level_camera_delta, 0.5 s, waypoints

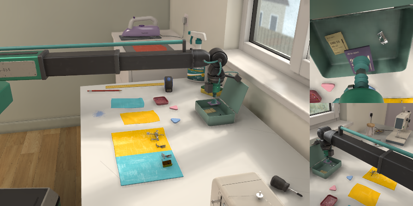R 242 538 1202, 0 100 0, 33 0 -95, 0. Camera 603, 0 41 91, 100 1 0

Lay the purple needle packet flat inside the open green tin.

R500554500
